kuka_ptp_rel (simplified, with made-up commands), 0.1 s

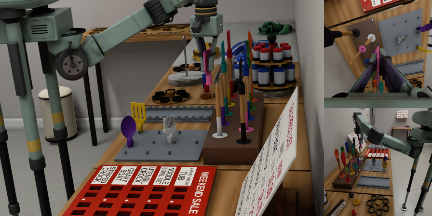R joints -24 113 75 85 67 106 44, 703 -201 266, -1 -1 -100, -93 36 1, 4. Torso joints 616. Base. Camera 757 -1766 655, -12 94 -31, 99 10 -8

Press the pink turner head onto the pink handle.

PTP_REL {A1 2.70, A2 0.61, A3 1.52, A4 -7.12, A5 1.05, A6 1.11, A7 1.22}
GRIP(0.0)
